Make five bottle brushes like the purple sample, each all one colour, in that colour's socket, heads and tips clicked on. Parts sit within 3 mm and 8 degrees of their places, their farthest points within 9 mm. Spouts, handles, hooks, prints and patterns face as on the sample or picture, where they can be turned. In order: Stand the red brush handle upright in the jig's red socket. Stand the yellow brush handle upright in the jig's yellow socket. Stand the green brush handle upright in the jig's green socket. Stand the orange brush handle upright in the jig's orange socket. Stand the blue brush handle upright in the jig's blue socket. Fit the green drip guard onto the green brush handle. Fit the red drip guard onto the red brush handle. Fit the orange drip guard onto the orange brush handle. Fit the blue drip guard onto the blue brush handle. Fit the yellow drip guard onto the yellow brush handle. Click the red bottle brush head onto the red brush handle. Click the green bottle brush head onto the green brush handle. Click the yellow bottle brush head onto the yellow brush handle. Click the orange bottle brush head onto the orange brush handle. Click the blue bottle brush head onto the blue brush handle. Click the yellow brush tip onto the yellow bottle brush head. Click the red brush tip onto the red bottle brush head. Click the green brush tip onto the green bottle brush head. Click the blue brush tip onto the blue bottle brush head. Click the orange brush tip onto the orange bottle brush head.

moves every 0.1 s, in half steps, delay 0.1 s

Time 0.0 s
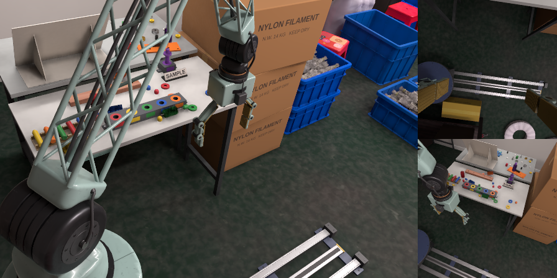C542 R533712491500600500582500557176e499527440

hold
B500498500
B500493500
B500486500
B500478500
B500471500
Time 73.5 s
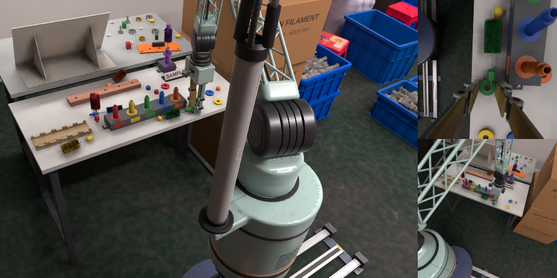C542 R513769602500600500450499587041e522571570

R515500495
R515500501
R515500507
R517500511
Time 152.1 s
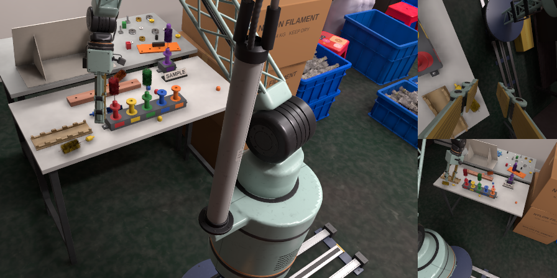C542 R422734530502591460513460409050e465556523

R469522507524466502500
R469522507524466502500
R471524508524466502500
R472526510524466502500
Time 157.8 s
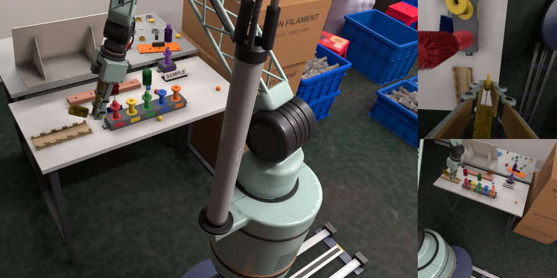C542 R420737539473595482547497412018e472549522

R553464517485532523500
R554468519487532522500
R554472521489532523500
R556476520494532524500
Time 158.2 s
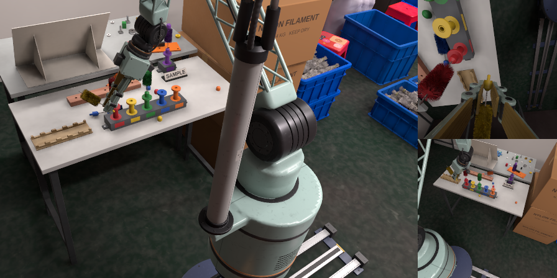C542 R430730543454587482527494404018e488543530

R558482524496532525500
R556486526498530524500
R553490529500530523500
R552494532503530525500
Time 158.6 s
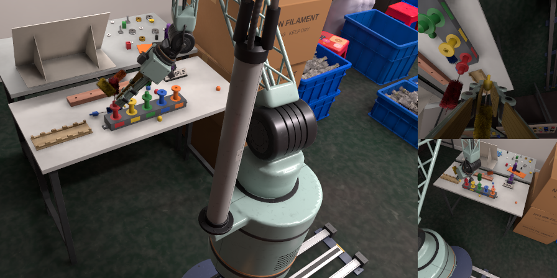C542 R442726548437577493505495400018e502543538

R545500537505532526500
R539506543508530527500
R528512547508530529500
R517516551510528528500
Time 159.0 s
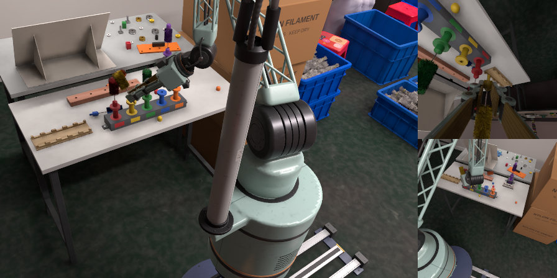C542 R451726556425565511484499401018e511551551

R504520552511528530500
R493522551511528530500
R486526550514528531500
R480526545514526533500
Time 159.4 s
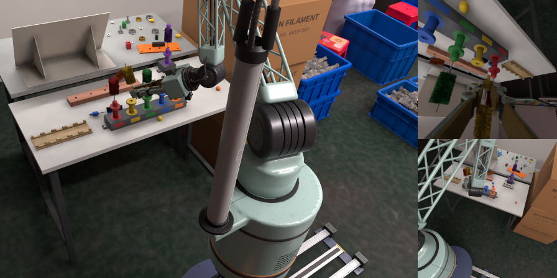C542 R453729565418551528468500405018e513571566

R480526537515522531500
R481526530512520527500
R483526523510516522500
R483524517508510516500
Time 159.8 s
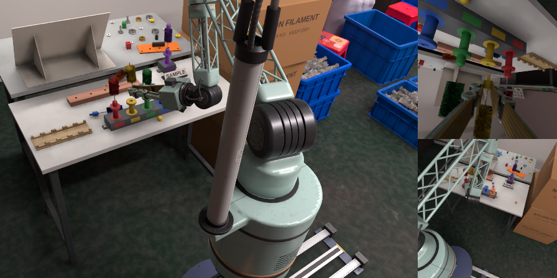C542 R450734575416530545452501412018e505596577

R486520509503506509500
R492516503
hold
R497504499500500500500
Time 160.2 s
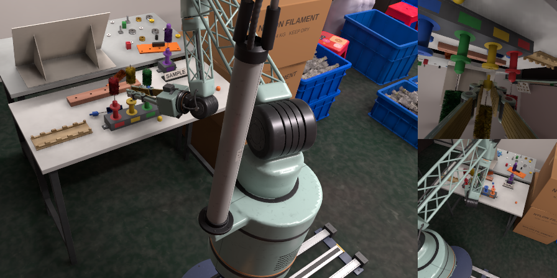C542 R448738577417524550449500414018e499609579

hold
hold
R498508501
R498516501499500503500
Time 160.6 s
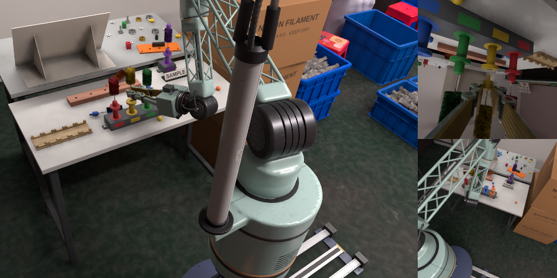C542 R447738577417524550449500414018e499610579

R498524501
R500524500
R502520499
R500514500
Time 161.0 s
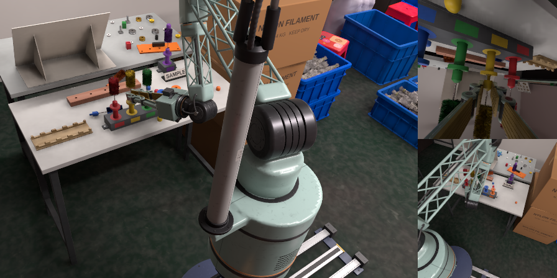C542 R447743577416523549449499414018e498615581

R500514500
R500516500
R500514500
hold
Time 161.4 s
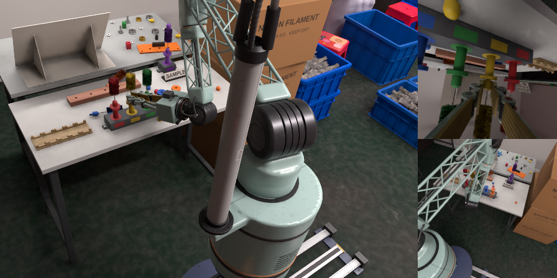C542 R447745577416523549449499414018e498618581

R500498500
R500490500
R498488501
hold
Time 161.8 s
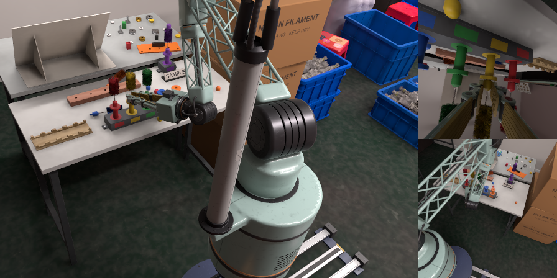C542 R447744577416524549449499414018e498618581

R500498500
hold
hold
hold
R500506500
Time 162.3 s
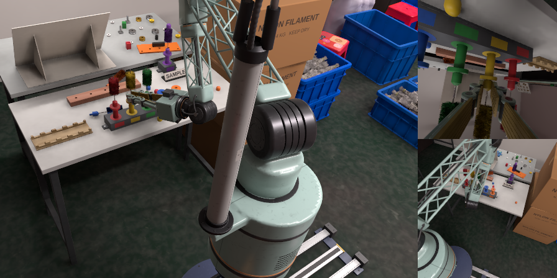C542 R447744577416524549449499414018e498616581

R500510500
hold
hold
R500500500
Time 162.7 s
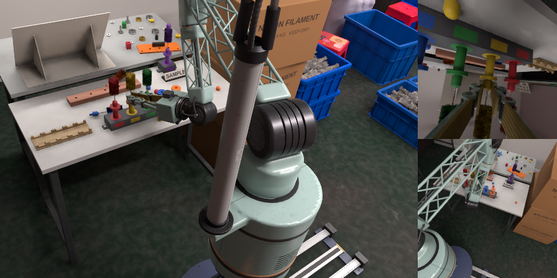C542 R447745577416524549449499414018e498618581

hold
R500500500500500500514
hold
hold
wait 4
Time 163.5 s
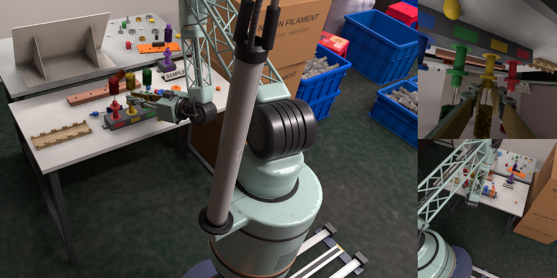C542 R447745577416524549449499414026e498618581

hold
hold
hold
R502500499
R516496490
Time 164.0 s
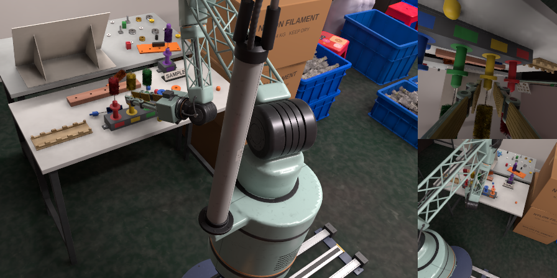C542 R447745577416524549449499414032e498618581

R531490480
R550480469501494496500
R561470463503484490500
R559454464503476486500
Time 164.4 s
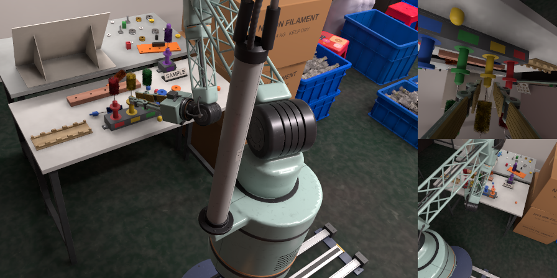C542 R453743573416525549449500414032e504617583

R546442468504470482500
R526436478504468482500
R512434487504470482500
R503434497504472482500
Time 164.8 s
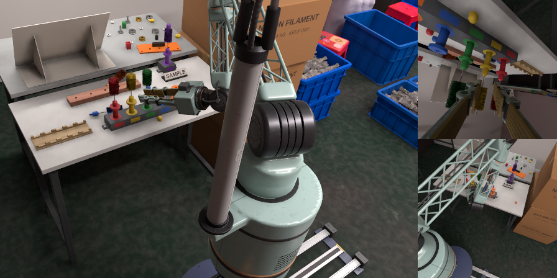C542 R462732567413533536464508407032e524597583

R494434502504474482500
R489438510504474482500
R483440517504474482500
R480436527506474481500
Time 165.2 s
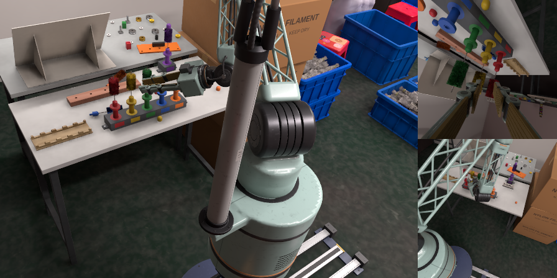C542 R462721566412541524480514403032e531568570

R477434536508472480500
R474438550511470477500
R473446565512470474500
R471464577512472474500
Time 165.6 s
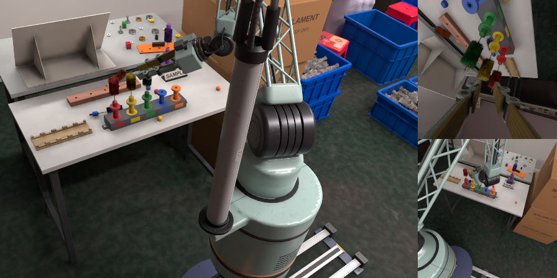C542 R458708572415552509502520402032e532545552

R465482585512472474500
R461504587514474476500
R458520583516474475500
R455536576516476475500
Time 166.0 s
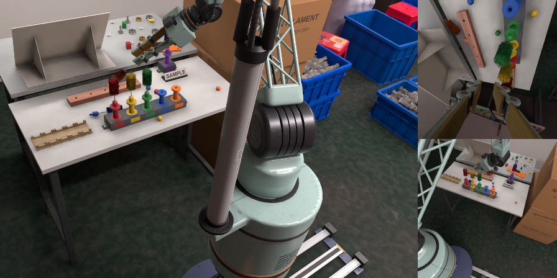C542 R451702591427568495530525408032e528539545

R452544573518476474500
R450552567518476474500
R451556565518478474500
R450562561520480473500
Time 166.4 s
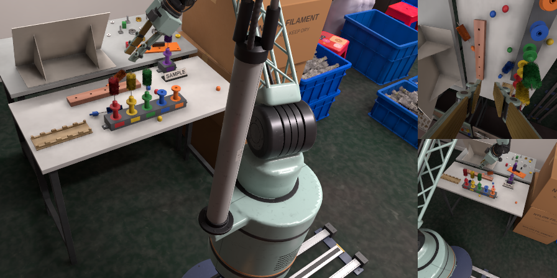C542 R442710607442581489552526419032e516547550

R448566557519480472500
R450568555521480471500
R451572552521480469500
R451572548519480470500
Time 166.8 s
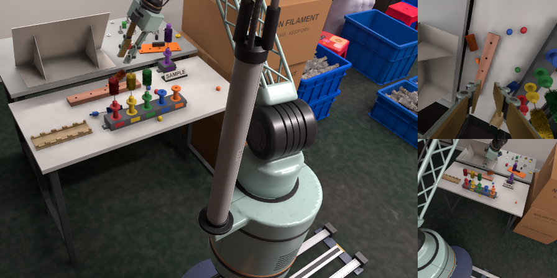C542 R432722620461592491569523432032e501560554

R449574548519480470500
R453578547520482467500
R454580544520482467500
R459578539519484470500
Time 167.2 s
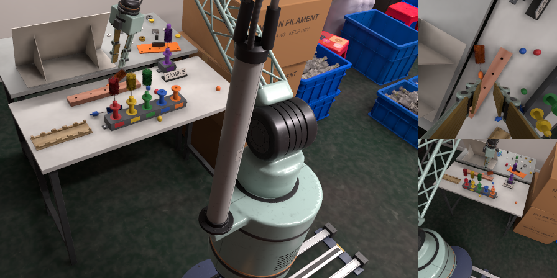C542 R422736631482598497583513445032e485577557

R467574531516486473500
R476562522512490481500
R483554512509494488500
R493542505506496493500
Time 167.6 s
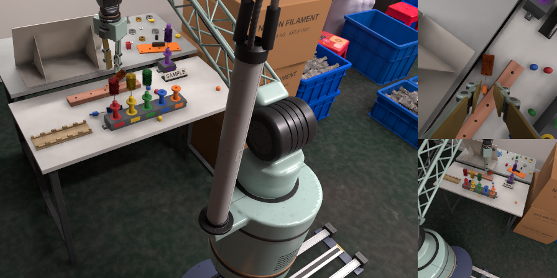C542 R414749640501600505589502455032e470596558

R499530496
R501518496
hold
hold
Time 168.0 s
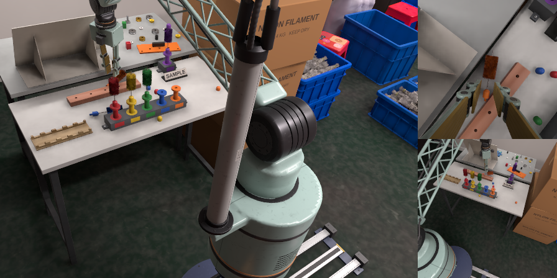C542 R413755641504600508590500456032e467602558

hold
hold
R503502497
hold
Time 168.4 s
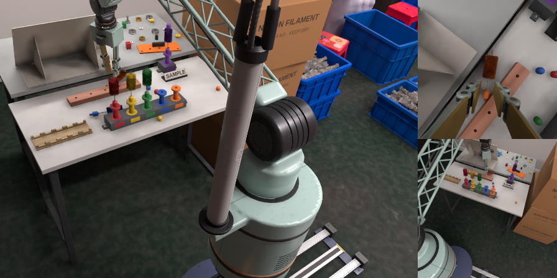C542 R413755640503600508590500456032e467601558

hold
hold
R499506503500502500482
R499512503
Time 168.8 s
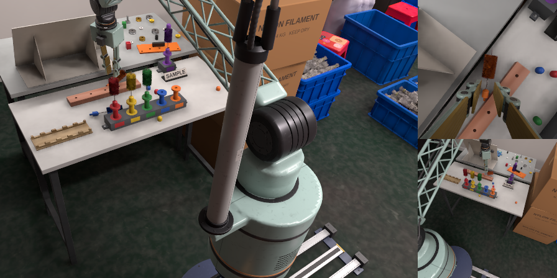C542 R413755640503600508590500456032e468601558

R499516503
R500514500
R500512500
R500514500
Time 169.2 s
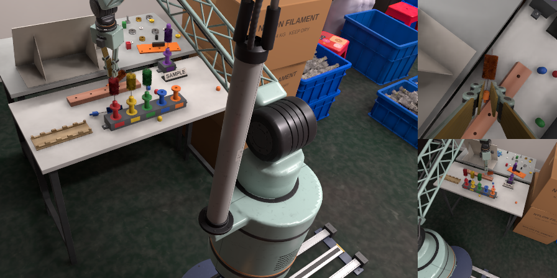C542 R413758640504600508590500456015e467603558

R500524500
R500534500
R500542500
R500540500500500500500
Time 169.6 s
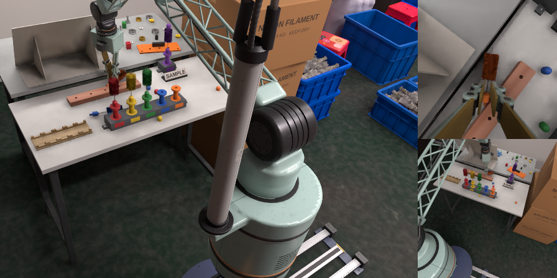C542 R413763640504600508590500456014e466607559

R500530500
R500518500
R500506500
hold
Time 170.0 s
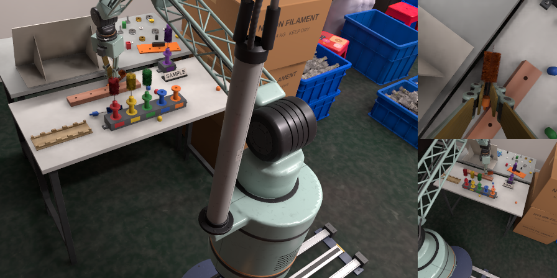C542 R413769640504600507590500456014e466612560

hold
hold
hold
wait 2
R499498503
